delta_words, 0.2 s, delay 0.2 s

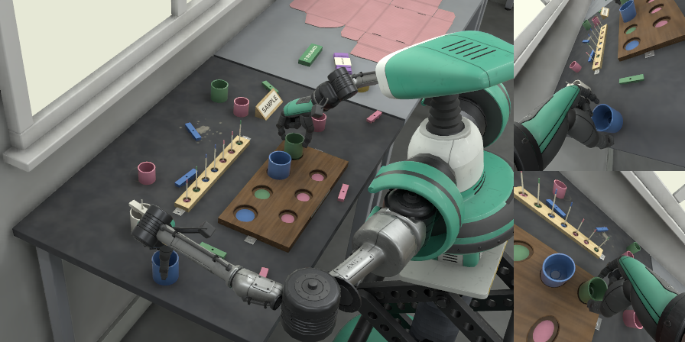R 169 1126 1464, 2 100 -1, -89 2 46, 30, tips 15 15 124, 15 74 125, 6 45 63, -10 43 56, -22 42 51. L -120 1132 1038, 0 100 -1, 4 -1 -100, 50, tips 15 -2 125, 15 -90 126, 6 -43 74, -10 -40 66, -22 -39 59. Base. Camera 1191, 4 65 76, 100 -7 0

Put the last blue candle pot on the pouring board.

R down 13 tipaway 0 close 15t501512498i501489498m500500500r500500500l501500500 L down 6 near 1 tipaway 0 close 1t500500500i500500500m500500499r500500500l500500500 B500500500
